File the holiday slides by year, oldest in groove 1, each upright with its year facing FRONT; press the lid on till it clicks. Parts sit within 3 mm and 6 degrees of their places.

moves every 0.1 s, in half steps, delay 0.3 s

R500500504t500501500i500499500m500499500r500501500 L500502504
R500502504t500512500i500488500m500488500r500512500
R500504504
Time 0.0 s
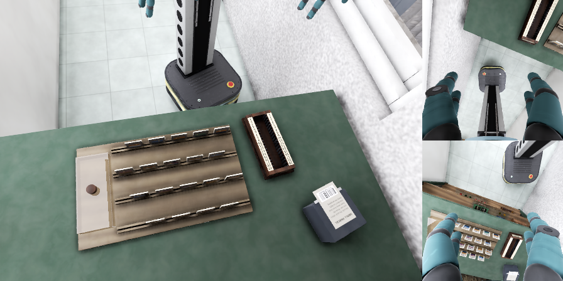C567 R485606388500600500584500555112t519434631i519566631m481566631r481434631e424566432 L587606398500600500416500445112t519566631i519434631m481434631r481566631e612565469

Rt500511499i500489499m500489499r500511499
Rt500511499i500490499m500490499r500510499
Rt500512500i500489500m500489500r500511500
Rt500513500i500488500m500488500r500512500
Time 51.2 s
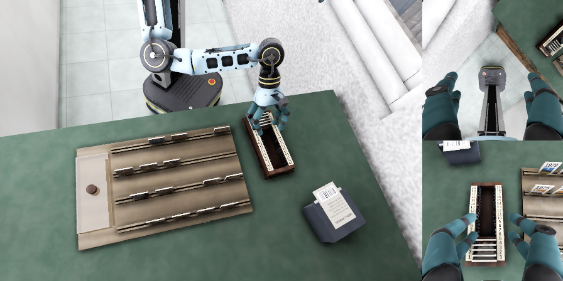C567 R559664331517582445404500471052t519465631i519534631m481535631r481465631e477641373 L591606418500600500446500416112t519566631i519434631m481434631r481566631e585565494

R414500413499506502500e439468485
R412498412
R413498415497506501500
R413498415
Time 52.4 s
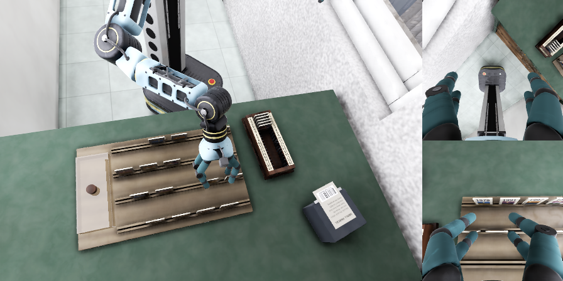C567 R519666291513582445402500478053t519465631i519534631m481535631r481465631e452628368 L591606418500600500446500416112t519566631i519434631m481434631r481566631e585565494

hold
hold
R499510502
R500520500
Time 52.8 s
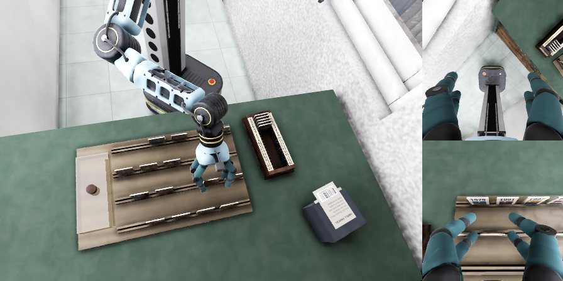C567 R518669290512582444402500478053t519465631i519534631m481535631r481465631e451629368 L591606418500600500446500416112t519566631i519434631m481434631r481566631e585565494

R500524500
R499522502t500504500i500497500m500496500r500504500
R499516504i500495500m500495500r500506500
R499510504i500497500m500497500r500504500
Rt500503500i500495500m500495500r500504500
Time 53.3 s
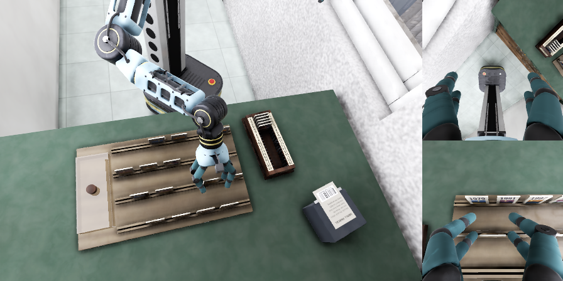C567 R518672289512582444402500478053t519465631i519534631m481535631r481465631e452630369 L591606418500600500446500416112t519566631i519434631m481434631r481566631e585565494

Rt500501500i500500501m500499500r500501500
Ri500501500
Rt500499500m500499500
Ri500501500
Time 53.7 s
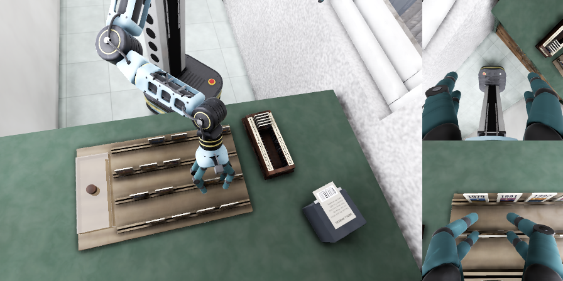C567 R518674290512582444402500478045t519469631i519531631m481532631r481468631e452631369 L591606418500600500446500416112t519566631i519434631m481434631r481566631e585565494

hold
Rr500502499
R499498502
R499490502m500498500
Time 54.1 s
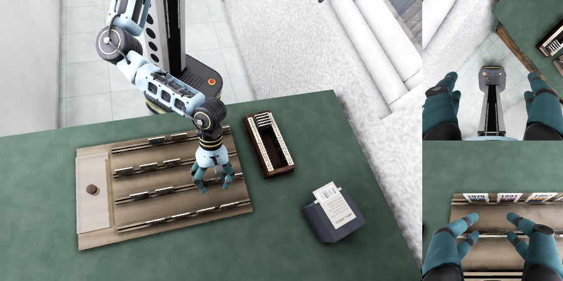C567 R518674289512582444402500478046t519469631i519531631m481532631r481468631e452631369 L591606418500600500446500416112t519566631i519434631m481434631r481566631e585565494

R499476504
R501452504
R502432507r500502500
R512426515
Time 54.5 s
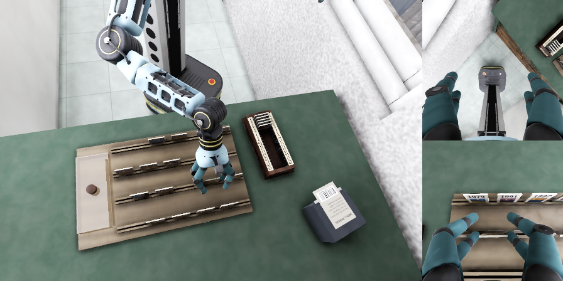C567 R518673289512582444402500478046t519469631i519531631m481532631r481469631e452631369 L591606418500600500446500416112t519566631i519434631m481434631r481566631e585565494

R524434528501500498500m500497500
R548452551501498496500e517496493
R570472573502496494500e525506496
R584488587501496492500m500497500r500503500
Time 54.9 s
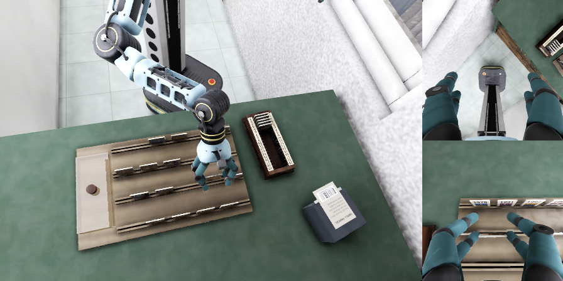C567 R519663290512582444402500478046t519469631i519531631m481532631r481468631e452628368 L591606418500600500446500416112t519566631i519434631m481434631r481566631e585565494

R590496593501496490500
R592500594503496491500
R594500594503494492500
R594502594503494492500
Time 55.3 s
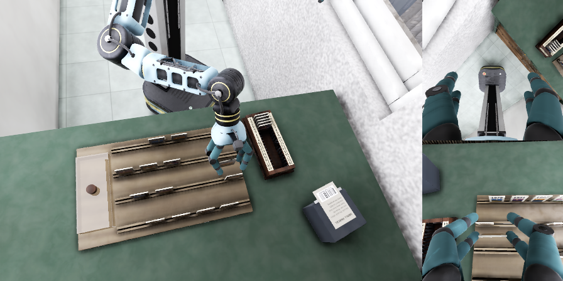C567 R530657301516582445403503477046t519469631i519531631m481532631r481468631e455628367 L591606418500600500446500416112t519566631i519434631m481434631r481566631e585565494

R592500594501494492500m500496499r500504500e564526512
R584500587501496492500e562522511
R573498576503496492500e556516511
R555502560
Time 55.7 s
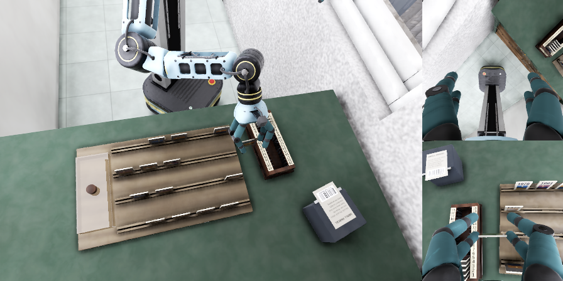C567 R546657317521582446404508474046t519469631i519531631m481532631r481468631e465635369 L591606418500600500446500416112t519566631i519434631m481434631r481566631e585565494

R540504544502498494500
R524510528
R511512517
R504510508r500505500
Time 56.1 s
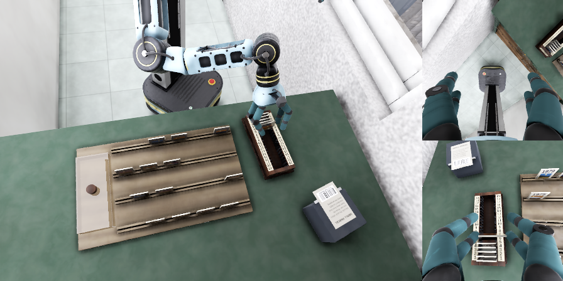C567 R560657330526581448405512472046t519469631i519531631m481531631r481468631e474638371 L591606418500600500446500416112t519566631i519434631m481434631r481566631e585565494

hold
hold
Rr500505499
hold
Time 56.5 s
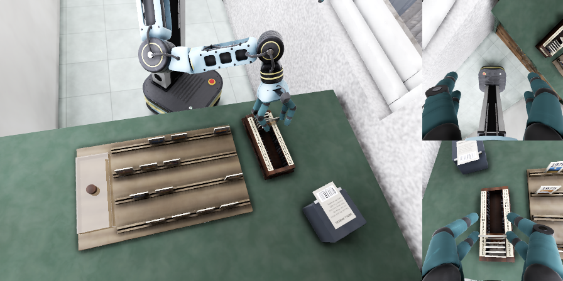C567 R563659334527581448405514472046t519469631i519531631m481531631r481468631e477640372 L591606418500600500446500416112t519566631i519434631m481434631r481566631e585565494

R499504502
R499520504500498500500
R499536504
R497540503m500495500r500504499
R497532501
R496518501
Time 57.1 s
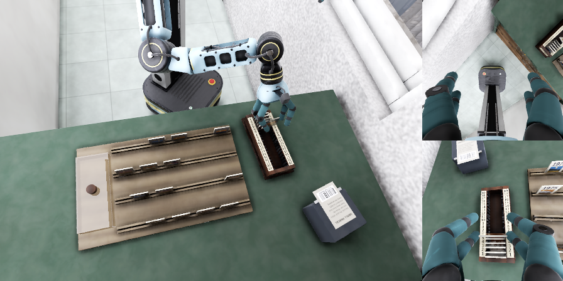C567 R563660334527581448405514472046t519469631i519531631m481532631r481469631e476640372 L591606418500600500446500416112t519566631i519434631m481434631r481566631e585565494

R493510502
R491506501m500495499
R491506501
R497508501499500504500
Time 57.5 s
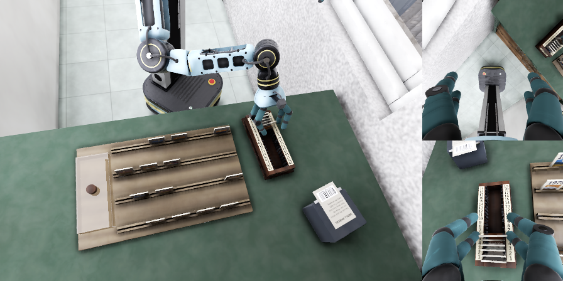C567 R563665334527581449405514471046t519469631i519531631m481532631r481469631e475642373 L591606418500600500446500416112t519566631i519434631m481434631r481566631e585565494

R501514503497500508500m500495499r500505499
R509520505495500515500
R513524507493500519500t500497500i500503500m500499499r500502499
R513526507494500517500m500501500r500502499
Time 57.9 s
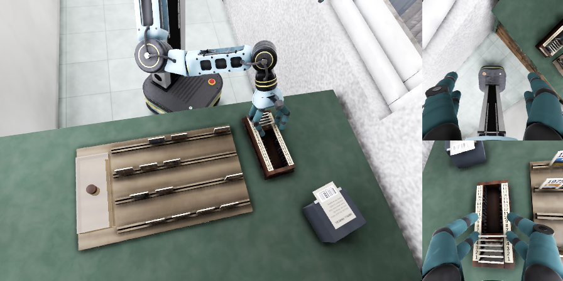C567 R562667333527581448405514471046t519469631i519531631m481531631r481468631e474642374 L591606418500600500446500416112t519566631i519434631m481434631r481566631e585565494

R508524507495500513500t500495500i500505500m500503500r500499499
Rm500503500
R501506504499500504500m500503500r500498500
Rm500503500r500497501
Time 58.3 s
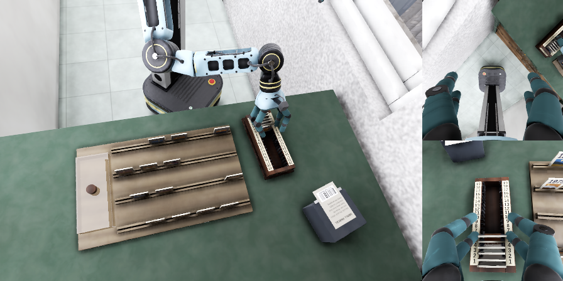C567 R564670334519582446404503471050t519467631i519533631m481532631r481468631e479642374 L591606418500600500446500416112t519566631i519434631m481434631r481566631e585565494

Rr500497501
hold
Rm500501500
hold
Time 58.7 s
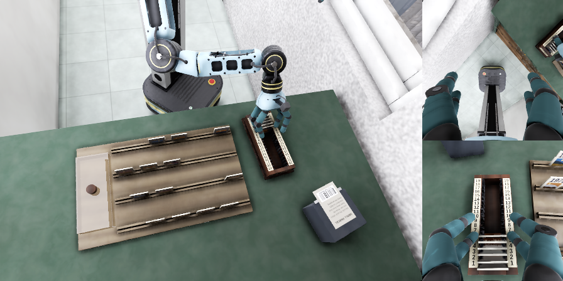C567 R564672334516582445404500471057t519464631i519536631m481535631r481466630e480642375 L591606418500600500446500416112t519566631i519434631m481434631r481566631e585565494

hold
R499494502t500501500i500498500m500498500r500502500
R499486502t500505499i500492499m500492499r500508499
R497470501t500503500i500496500m500496500r500504500
R489458502t500500501i500501500m500501500r500499500e498484487
R466458501500502500500r500497500e476484483
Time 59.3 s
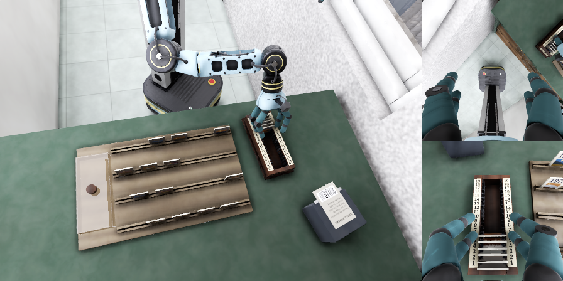C567 R564672334516582445404500471056t519464631i519536631m481535631r481465631e481642375 L591606418500600500446500416112t519566631i519434631m481434631r481566631e585565494

R437468499500504500500t500499500m500503500r500497500e451486483
R416482498500506500500e429488486
R404492496500506500500m500501500r500499500
R401498497500506500500
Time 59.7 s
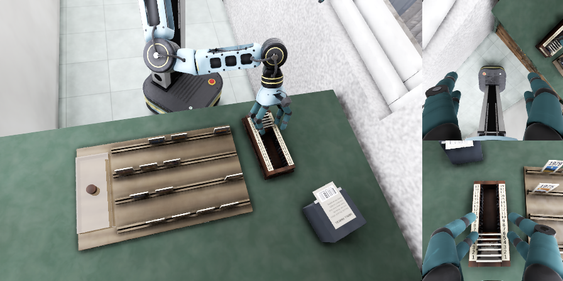C567 R561665334516582445404500471053t519465632i519534631m481534631r481466631e479640373 L591606418500600500446500416112t519566631i519434631m481434631r481566631e585565494

R401502497499506502500
R408502497499506502500
R416504498499506502500e424476505
R430510499e440492515
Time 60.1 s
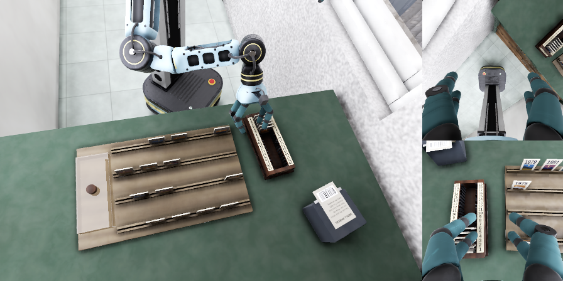C567 R545663333515582444403501474053t519465631i519535631m481535631r481465631e464638371 L591606418500600500446500416112t519566631i519434631m481434631r481566631e585565494

R443520499501504503500e455510525
R461528501e474520525
R478530501e488524521
R490522503
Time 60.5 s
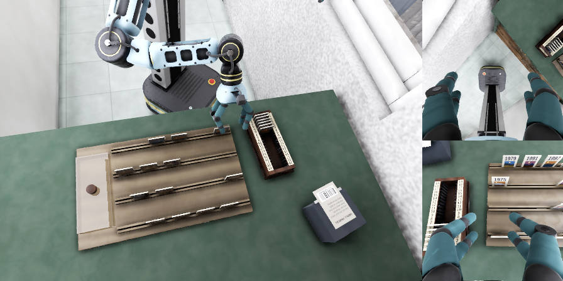C567 R531664332514582444403500477053t519465631i519535631m481535631r481465631e450634372 L591606418500600500446500416112t519566631i519434631m481434631r481566631e585565494

R495512502
hold
hold
hold
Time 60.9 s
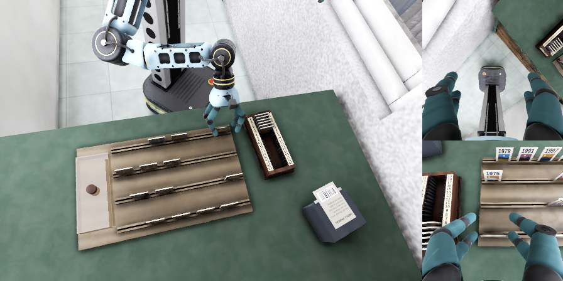C567 R527669332512582444402500478053t519465631i519535631m481535631r481465631e446638376 L591606418500600500446500416112t519566631i519434631m481434631r481566631e585565494

R499510504
R501520504e504518514
R501526504e506526519
R499524504t500504500i500496500m500496500r500504500e508528520
R499516504i500495500m500495500r500505500e507524517 L499502504
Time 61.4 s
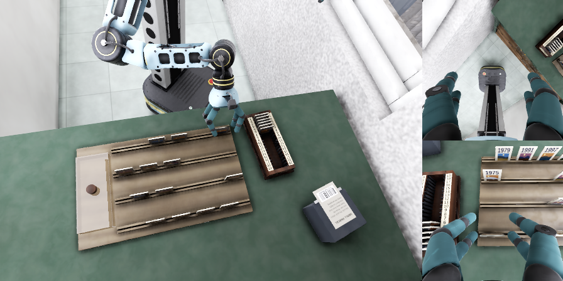C567 R527669332512582444402500478053t519465631i519535631m481535631r481465631e446638376 L591606418500600500446500416112t519566631i519434631m481434631r481566631e585565494

R499510502499502497500t500503500i500497500m500497500r500504500e505520515
Rt500503500i500495500m500495500r500505500e506512508
R499502502t500501500i500499500m500499500r500501500
Rt500499500r500501500
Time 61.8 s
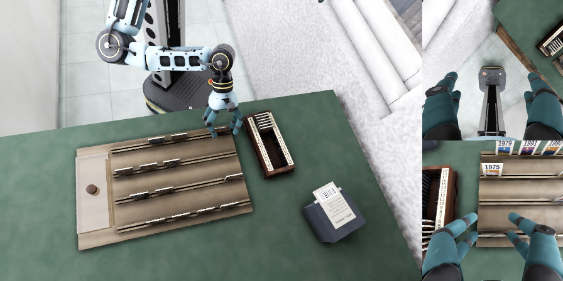C567 R527673332512582444402499478048t519468631i519533631m481533631r481467631e447643380 L591606418500600500446500416112t519566631i519434631m481434631r481566631e585565494

Rt500499500i500501500m500499500
hold
hold
hold
R499490502
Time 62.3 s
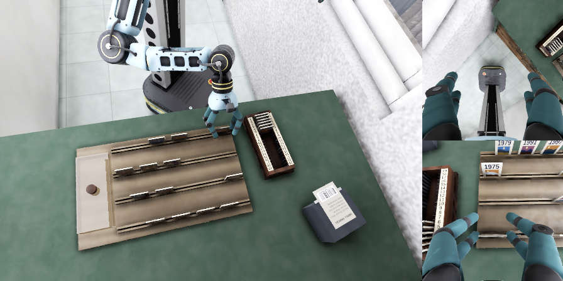C567 R527674332513582444402500479045t519469631i519530631m481532631r481468631e447644381 L591606418500600500446500416112t519566631i519434631m481434631r481566631e585565494

R499478502
R501454503
R503436503
R514428503
R531432502501498498500m500498500
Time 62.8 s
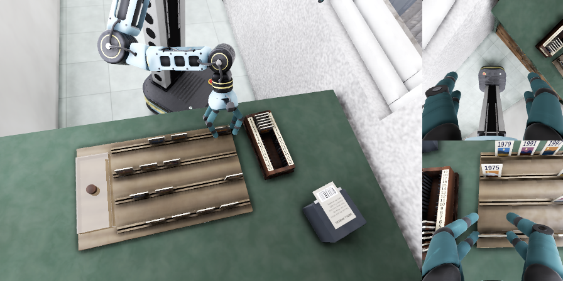C567 R527672332513582444402501479045t519469631i519530631m481532631r481468631e447644381 L591606418500600500446500416112t519566631i519434631m481434631r481566631e585565494

R561452500502496494500r500502500e564494474
R589470499503494491500e582500478
R608486500502492488500e594504486
R614494500503492486500m500497500e596506493
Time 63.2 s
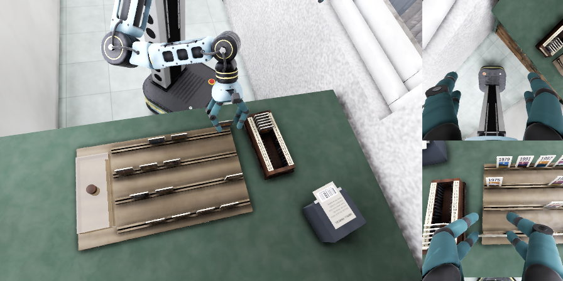C567 R529661332513582444402501479045t519469631i519531631m481532631r481468631e452643377 L591606418500600500446500416112t519566631i519434631m481434631r481566631e585565494

R610498500502492488500r500503500
R597498502502492488500
R578500502501494490500
R558504503501494492500
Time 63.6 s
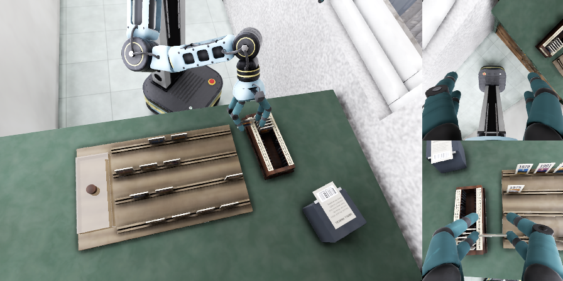C567 R546657332519582446403507475045t519469631i519531631m481532631r481468631e467643375 L591606418500600500446500416112t519566631i519434631m481434631r481566631e585565494

R535510502r500503499
R518514502499498496500
hold
Rm500497500r500504500
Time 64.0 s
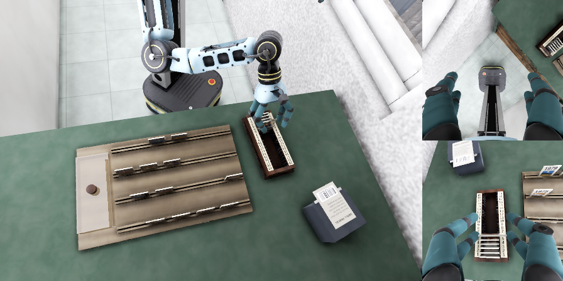C567 R561657331525582448405512472045t519469631i519531631m481532631r481468631e479643375 L591606418500600500446500416112t519566631i519434631m481434631r481566631e585565494

R501502504
hold
Rm500496499
Rr500503499
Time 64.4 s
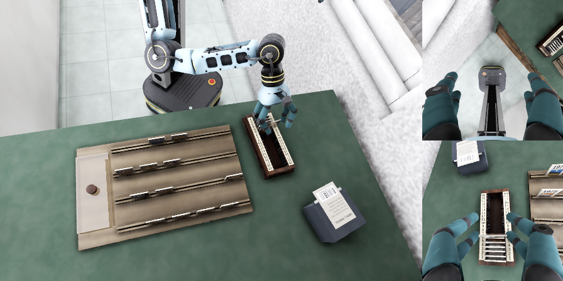C567 R564659331527581449405514471045t519469631i519531631m481532631r481469631e480644376 L591606418500600500446500416112t519566631i519434631m481434631r481566631e585565494

R497510501
R497528501m500496499
R497540501m500496499r500504499
R499538504
R497526503
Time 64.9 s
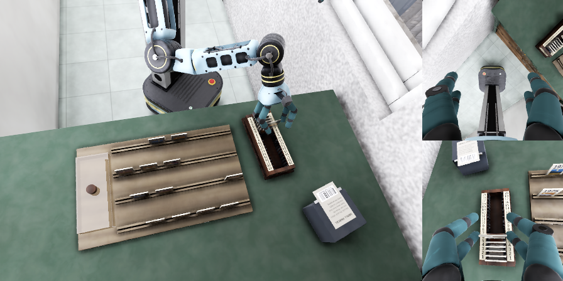C567 R564659332528581449405514471045t519469631i519531631m481532631r481468631e480644376 L591606418500600500446500416112t519566631i519434631m481434631r481566631e585565494

R495514502
R491508501r500504500
R492504499m500495500
R494506500499500502500
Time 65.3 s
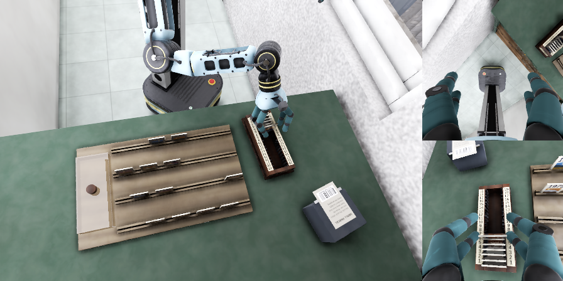C567 R564665331527581449405514471045t519469631i519531631m481531631r481469631e478646378 L591606418500600500446500416112t519566631i519434631m481434631r481566631e585565494

R499510502499500504500
R504518506497500509500
R510524508494500517500r500506499
R511526506493500519500t500496500i500504500m500501500r500502500
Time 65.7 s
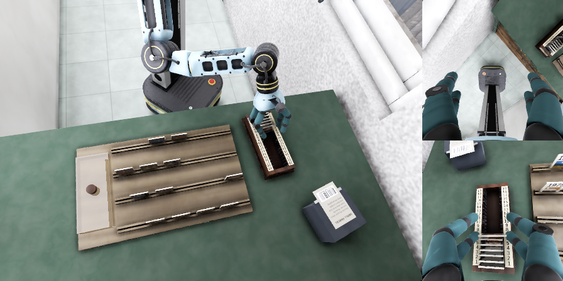C567 R563666331527581448405514471045t519469631i519531631m481531631r481468631e477646378 L591606418500600500446500416112t519566631i519434631m481434631r481566631e585565494

R511526506494500517500e530492498
R507520505496500511500t500495500i500505500m500504500r500499500
Rm500504499r500498499
Rm500504499
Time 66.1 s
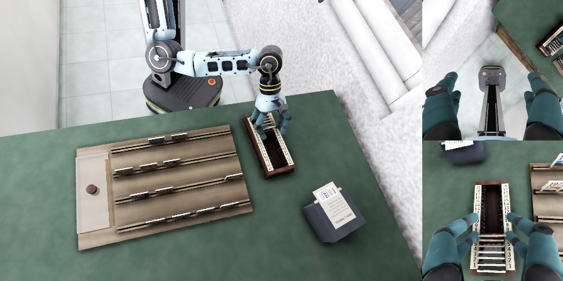C567 R564670332521582446404505471047t519468631i519531631m481531631r481467631e481646378 L591606418500600500446500416112t519566631i519434631m481434631r481566631e585565494

Rm500503500r500497500
Ri500501500
hold
hold
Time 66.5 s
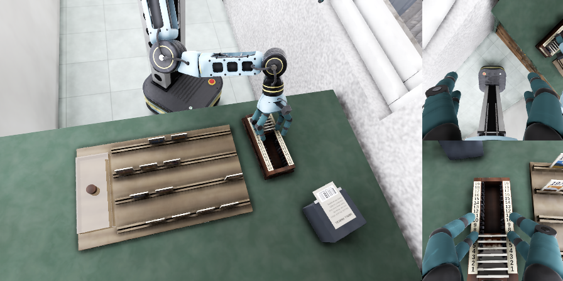C567 R565672332516582445404500471056t519464631i519535631m481535631r481466631e483645378 L591606418500600500446500416112t519566631i519434631m481434631r481566631e585565494

R499494502t500503500i500495500m500495500r500505500
R499486502t500507499i500490499m500490499r500510499
R497470501t500502500i500497500m500497500r500503500
R493458495t500498500i500503500m500502500r500497500
R479458476500502500500m500503500r500495500
R461468453t500498500m500503500
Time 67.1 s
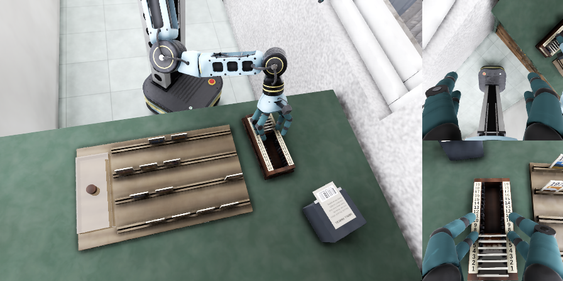C567 R565671332517582445404500471050t519466631i519532631m481533631r481468631e483645378 L591606418500600500446500416112t519566631i519434631m481434631r481566631e585565494

R447480435500504500500m500501500r500499500
R439490426500504500500e464478477
R436496423499506502500e461478478
R437500421
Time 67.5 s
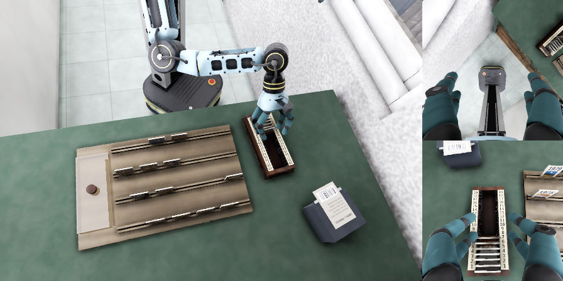C567 R562665328516582445404500472053t519465631i519534631m481535631r481464631e482643376 L591606418500600500446500416112t519566631i519434631m481434631r481566631e585565494

R435500418498506499500
R437500421
R439500426498504499500
R445502434500504500500
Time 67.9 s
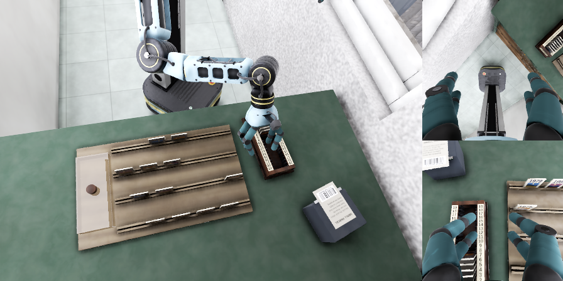C567 R551664314514582445403500475054t519465631i519535631m481535631r481464631e475640372 L591606418500600500446500416112t519566631i519434631m481434631r481566631e585565494

R455508446
R466518458497504501500
R477526475
R488528487e496498501
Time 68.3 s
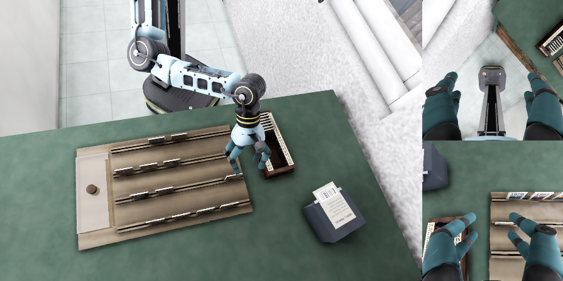C567 R540664300513582445403500477054t519465631i519535631m481535631r481464631e470637370 L591606418500600500446500416112t519566631i519434631m481434631r481566631e585565494

R494522498500500500500
hold
hold
hold
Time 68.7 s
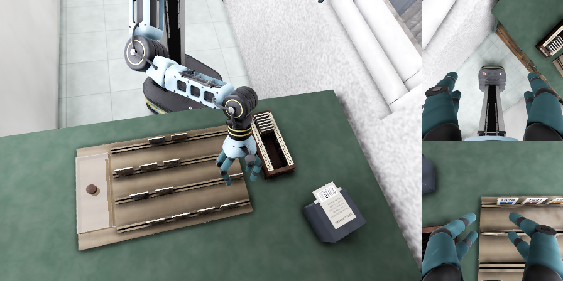C567 R536668294512582444402500478054t519465631i519535631m481535631r481464631e468637370 L591606418500600500446500416112t519566631i519434631m481434631r481566631e585565494

hold
R498508499
R499518497
R498524499
R499522502t500504500i500496500m500496500r500505500
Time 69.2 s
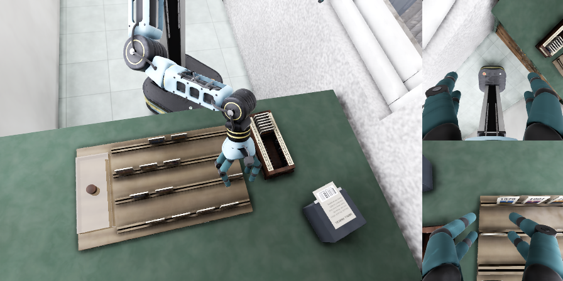C567 R536669294512582444402500478054t519465631i519535631m481535631r481464631e468637370 L591606418500600500446500416112t519566631i519434631m481434631r481566631e585565494

R499516504i500495500m500495500
R499510504i500497500m500497500r500504500
Rt500503500i500495500m500495500r500504500
R499502502t500501500i500499500m500499500r500501500
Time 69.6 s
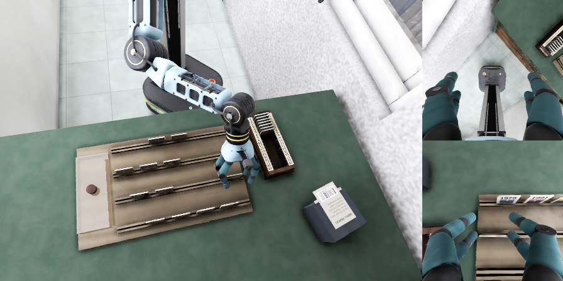C567 R535672293512582444402500478053t519465631i519534631m481534631r481465631e468637370 L591606418500600500446500416112t519566631i519434631m481434631r481566631e585565494

Rm500499500r500501500
Ri500501500
Ri500501500r500502500
hold
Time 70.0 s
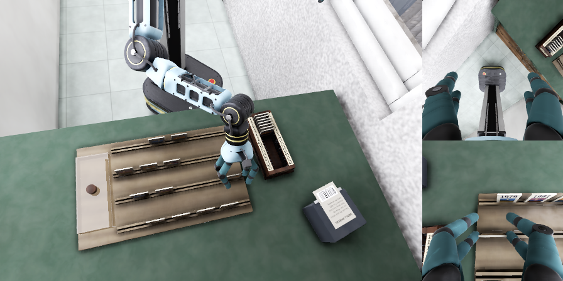C567 R535674293512582444402500478044t519469631i519530631m481532631r481468631e468638371 L591606418500600500446500416112t519566631i519434631m481434631r481566631e585565494

R499490504m500498500
R499478504
R499454502
R502434505r500503500
R510426514
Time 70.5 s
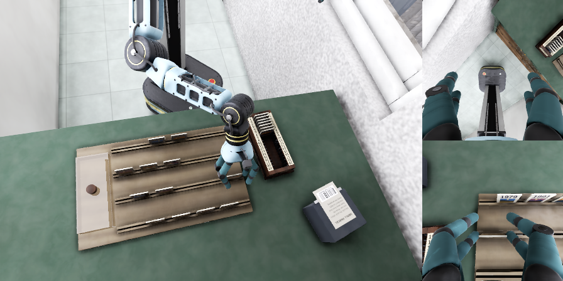C567 R535673293512582444402500478045t519469631i519531631m481532631r481468631e468638371 L591606418500600500446500416112t519566631i519434631m481434631r481566631e585565494

R518432527501500498500
R536450549500498494500m500497499r500503499
R554472570501496492500e518506504
R566488584503494491500e523512508
